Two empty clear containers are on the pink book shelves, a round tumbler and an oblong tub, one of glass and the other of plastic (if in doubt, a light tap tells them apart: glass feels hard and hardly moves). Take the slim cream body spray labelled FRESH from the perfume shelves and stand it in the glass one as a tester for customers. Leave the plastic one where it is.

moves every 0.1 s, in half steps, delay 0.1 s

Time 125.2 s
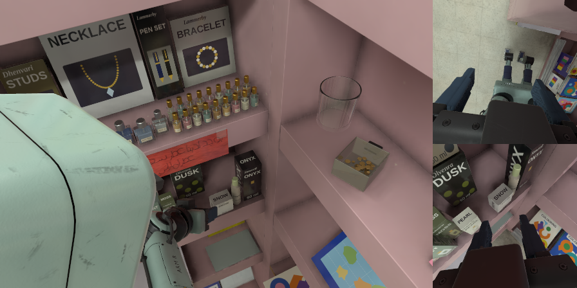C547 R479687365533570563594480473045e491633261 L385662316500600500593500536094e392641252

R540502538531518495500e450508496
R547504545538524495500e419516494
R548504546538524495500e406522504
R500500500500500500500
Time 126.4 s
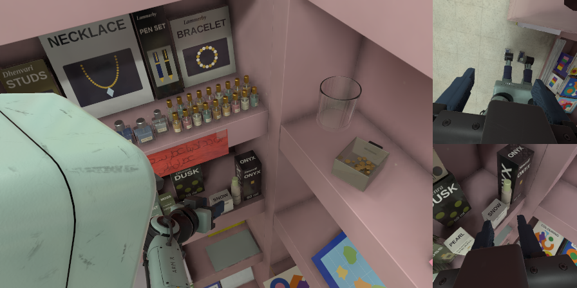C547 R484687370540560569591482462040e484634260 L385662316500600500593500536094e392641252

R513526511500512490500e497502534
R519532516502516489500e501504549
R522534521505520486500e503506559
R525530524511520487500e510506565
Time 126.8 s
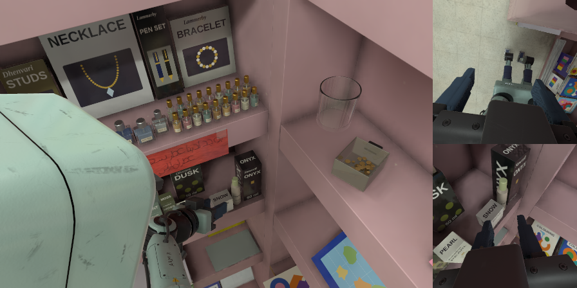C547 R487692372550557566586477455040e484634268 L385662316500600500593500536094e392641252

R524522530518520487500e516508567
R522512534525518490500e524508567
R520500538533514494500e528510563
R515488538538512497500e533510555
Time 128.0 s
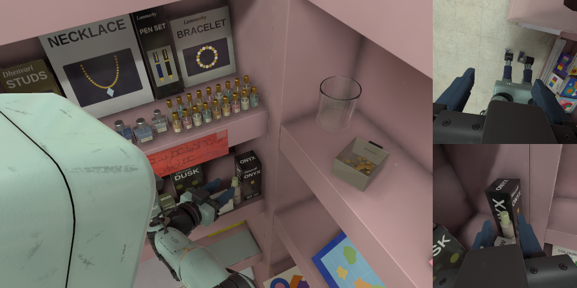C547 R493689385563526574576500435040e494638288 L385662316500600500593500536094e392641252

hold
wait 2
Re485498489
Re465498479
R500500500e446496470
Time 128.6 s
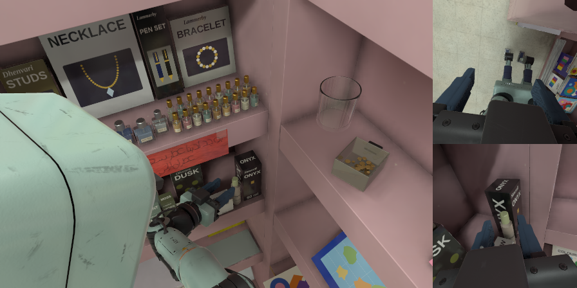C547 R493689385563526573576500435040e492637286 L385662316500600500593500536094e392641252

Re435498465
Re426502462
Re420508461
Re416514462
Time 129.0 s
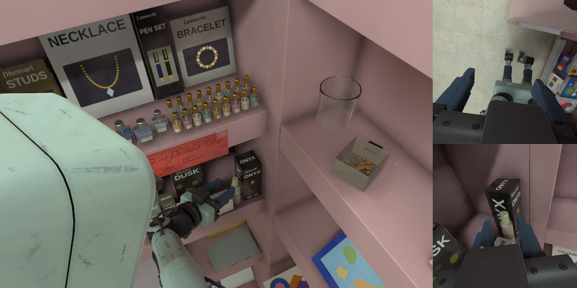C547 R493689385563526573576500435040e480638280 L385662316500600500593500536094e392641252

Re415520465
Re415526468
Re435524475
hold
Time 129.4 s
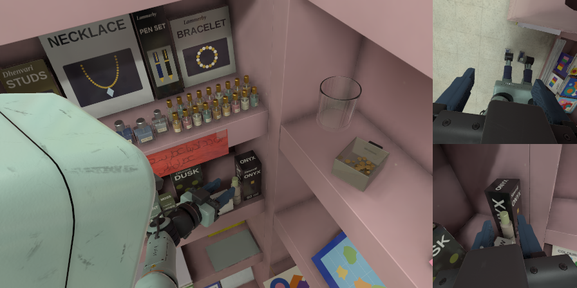C547 R493689385563526573576500435040e466642275 L385662316500600500593500536094e392641252

hold
hold
hold
hold
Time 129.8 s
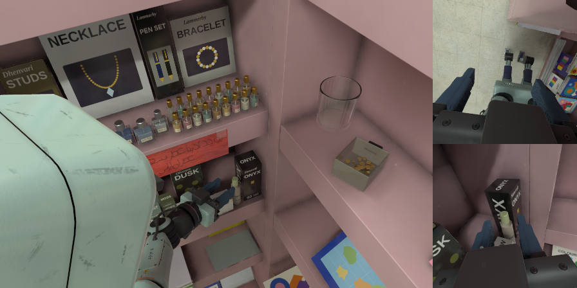C547 R493689385563526573576500435040e464642274 L385662316500600500593500536094e392641252

R501500502
R508506511e508500514
R520516528499500498500e521498536
R530524542e538496556
R534522547500500500500e545496559
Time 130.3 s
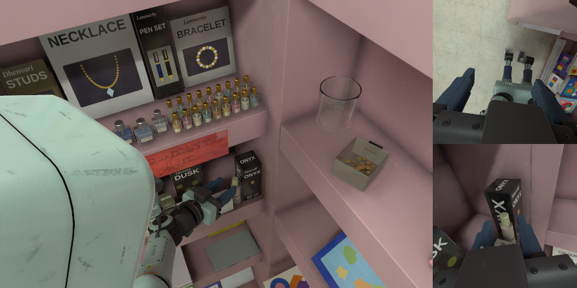C547 R495691388563526573576499435040e467642279 L385662316500600500593500536094e392641252

R527514535e536498543
R516506518e521498522
hold
hold
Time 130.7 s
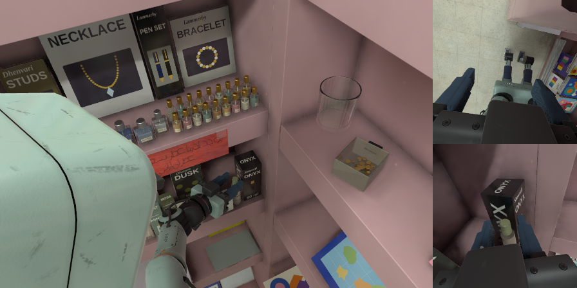C547 R499693393563526573576499435040e472642285 L385662316500600500593500536094e392641252

hold
hold
R506504505501500502500
R510506510501498502460
R510506510
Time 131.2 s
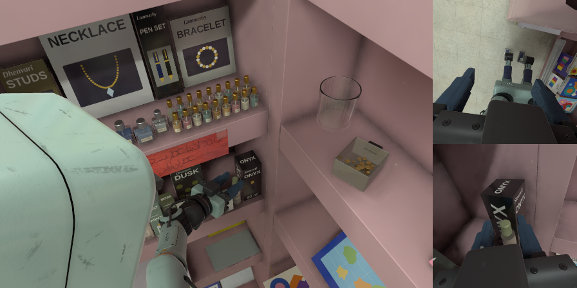C547 R500693394563526574576500435032e472642285 L385662316500600500593500536094e392641252

hold
hold
hold
hold
R503484498
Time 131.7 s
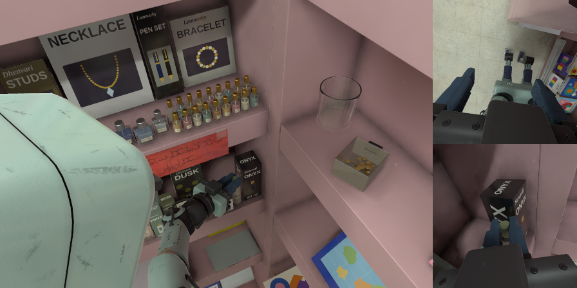C547 R500693394562526574577501436016e472642286 L385662316500600500593500536094e392641252

R507466490
R520454463
R534456434
R544462411
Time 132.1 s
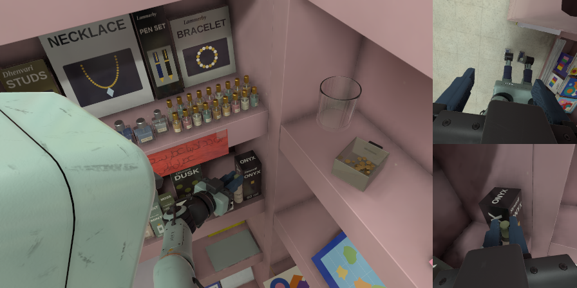C547 R503687389562526574577500436016e479638280 L385662316500600500593500536094e392641252

R550462405
R546452413500504500500
R541436426
R531416448500506500500e479502416
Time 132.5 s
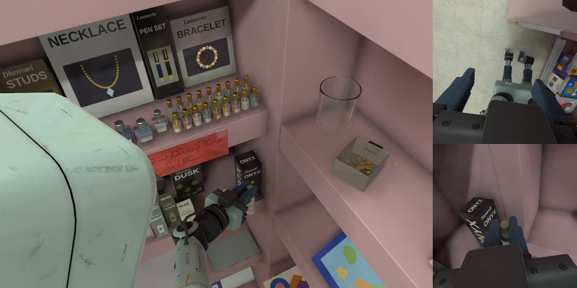C547 R511679374562526574576500436016e486634264 L385662316500600500593500536094e392641252

R523398466502506499500e465508431
R512384482502506499500e465510451
R506376491e486504471
R504372495500504500500e495502486
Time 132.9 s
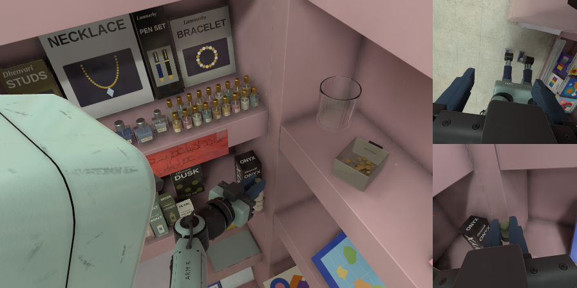C547 R514661370564526572574500433016e482635254 L385662316500600500593500536094e392641252

R505370496500506500500e504498499
R505372496e513496511
R505380496502506499500e523494518
R504416499e519496516
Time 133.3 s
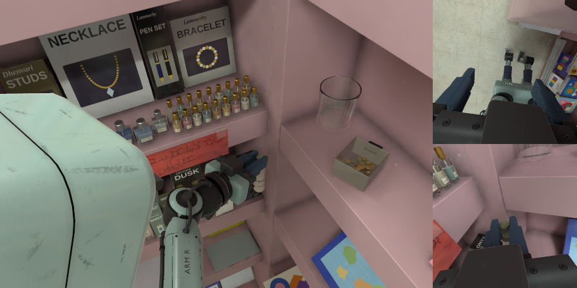C547 R515639369567526570572501431016e484634255 L385662316500600500593500536094e392641252

R502456499
hold
hold
hold
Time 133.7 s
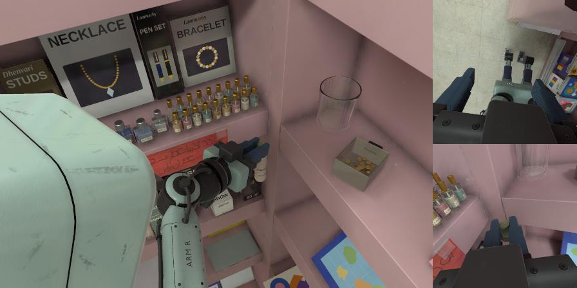C547 R515633369567526569572501430016e485634256 L385662316500600500593500536094e392641252

hold
R501496502 L500496500
R498482501e500484503 L500484500e499482498
R498464501e498466501 L498464501e496462498
R500444503e498448501 L500444503e496444498
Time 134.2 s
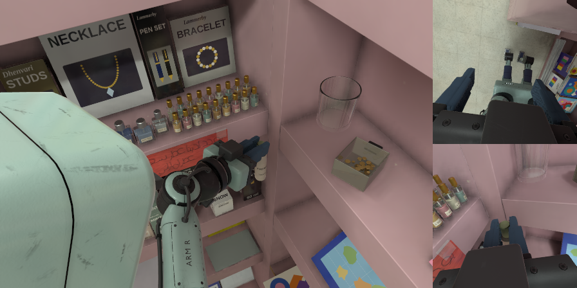C547 R515631369567526569572501430016e485632256 L385659316500600500593500536094e392639252

R500434503e497442502 L498432504e495436504
R500434503e494442502 L498434504500500500500e494434499
R498438501e480444500 L500438503e492432496
R498444501501500502500e472446498 L498444501e490430490
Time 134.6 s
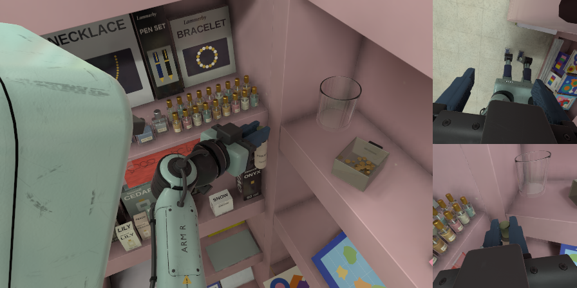C547 R515619369567526569572501430016e484622256 L385648317500600500593500536094e391628253

R498446501e473446497 L498446501e489430488
R500454500500500500500e480448497 L498454501e487430482
R502470499e486456495 L502470499e486436481
R502488499497500500500 L502486496
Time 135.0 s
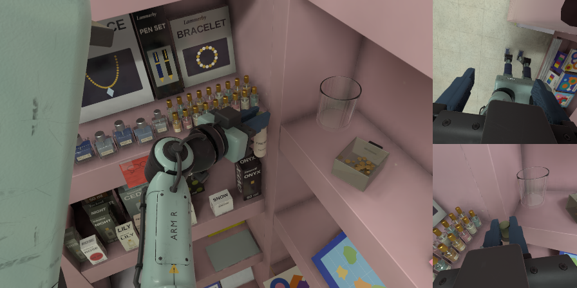C547 R515611370567525570572501430016e480613256 L385639317500600501593500536094e389616251

hold
L501502494
hold
hold
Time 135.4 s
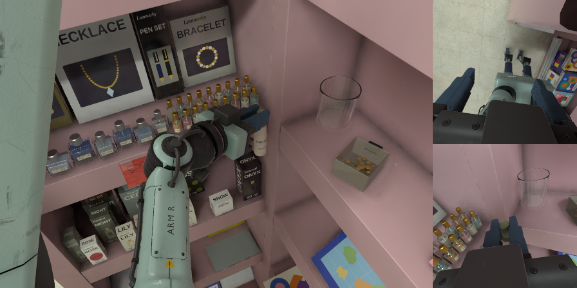C547 R515611369567526569572500430016e480612256 L385640316500600500593500536094e388614249

R500498503
R499498506 L499500506
R508466501504500495500
R522422496510502490500
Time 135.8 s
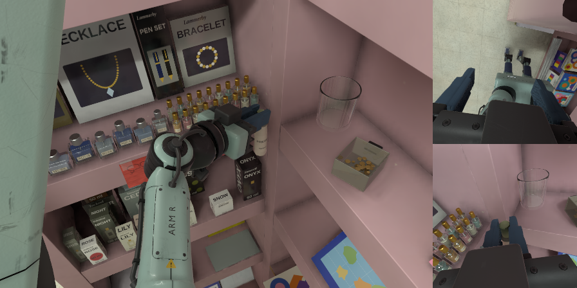C547 R515610370567526569572500430016e480611256 L385640317500600500593500536094e388614249

R532384497515502484500e509496516
R536370499517504483500e514494522
R542378504517504483500e519492526
R552392504515504487500
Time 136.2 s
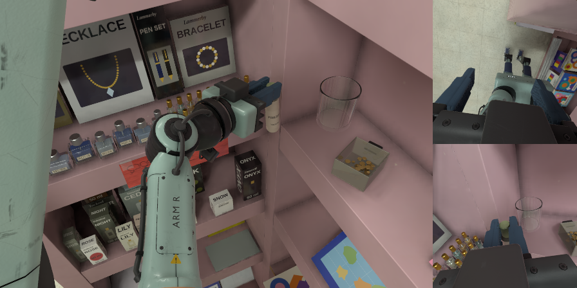C547 R521590369570514570570500429016e483610259 L385639316500600500593500536094e388614249

R567418511512502489500
R579442517509502491500
R589466524505502494500
R599484527502504496500
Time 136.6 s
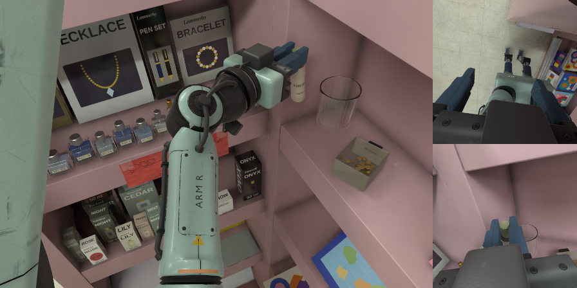C547 R534578372572506569569500428016e488609265 L385639316500600500593500536094e388614249

R601496531e530496542
R600504529500502500500e535498541
R585520525498502504500e526500536
R562544522494502509500e516500525
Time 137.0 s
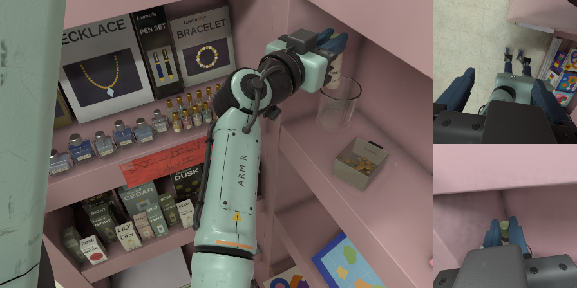C547 R550579377573506568568500427016e493609272 L385639316500600500593500536094e388614249

R540566518489502513500e510500517
R524580517485500516500e510500510
R517588517483500517500e507500510
R516590515484500519500e502500513
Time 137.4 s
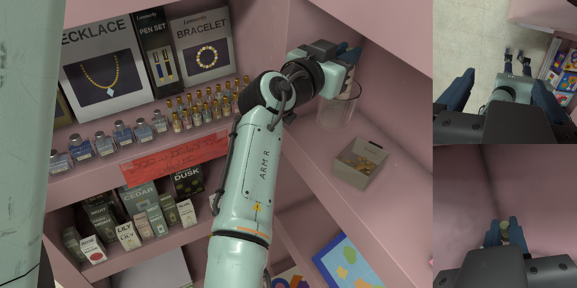C547 R556591381572518567568500427016e495609274 L385639316500600500593500536094e388614249

R513574511488500514500
R507554507
R501530502
R500514500498500501500
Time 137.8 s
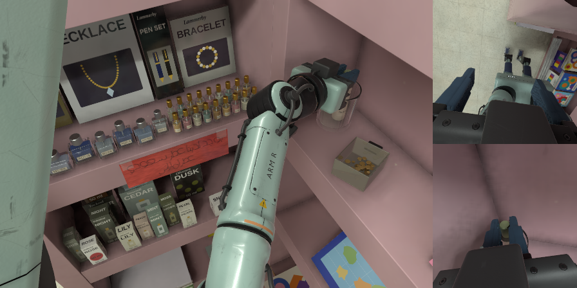C547 R558601382571525566568500427016e494609275 L385639316500600500593500536094e388614249

hold
hold
R501508502498500504524
hold
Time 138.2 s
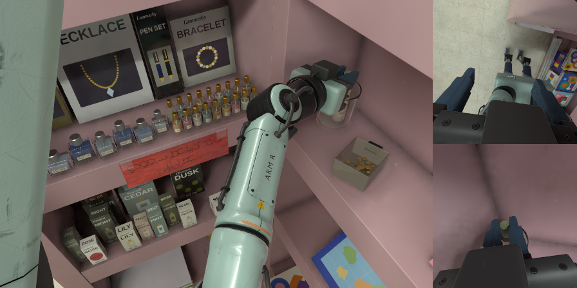C547 R558602382571525566568500427034e494609275 L385639316500600500593500536094e388614249

hold
hold
R499498498
R486494488
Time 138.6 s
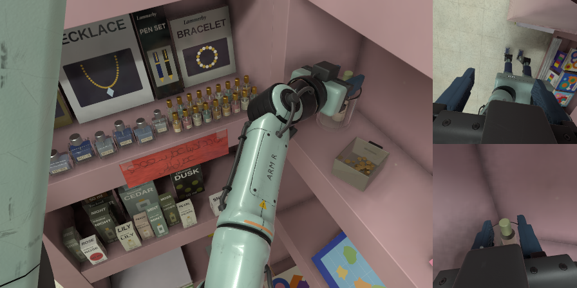C547 R558602382571526566568501427040e494609275 L385639316500600500593500536094e388614249

R469488471
R444484457
R427486449
R412492450e449506446
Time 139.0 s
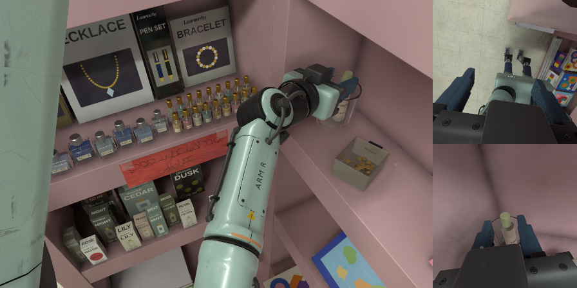C547 R550600376571526566568501427040e488609269 L385639316500600500593500536094e388614249

R406496452e449510446
R425498465e461510459
R456500480e476506478
Re493502493
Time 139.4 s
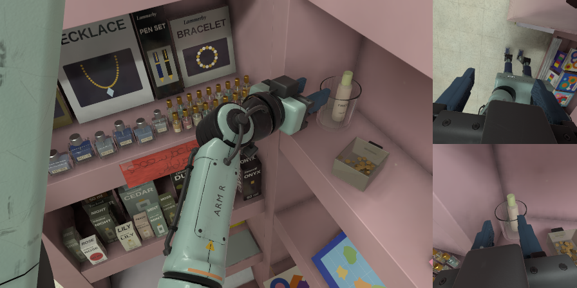C547 R537600369571526566568501427040e481610262 L385639316500600500593500536094e388614249

hold
hold
hold
hold
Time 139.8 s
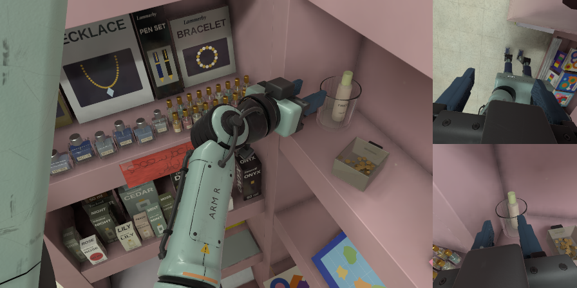C547 R537600369571526566568501427040e481610262 L385639316500600500593500536094e388614249

hold
hold
hold
hold
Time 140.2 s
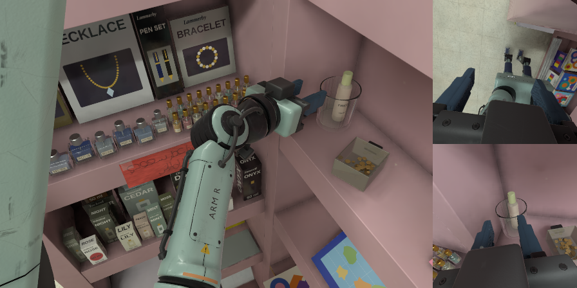C547 R537600369571526566568501427040e481610262 L385639316500600500593500536094e388614249

hold
hold
hold
hold
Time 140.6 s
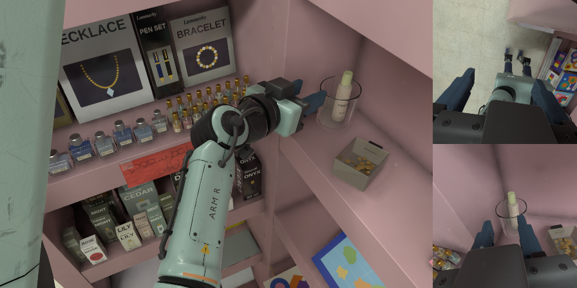C547 R537600369571526566568501427040e481610262 L385639316500600500593500536094e388614249

done
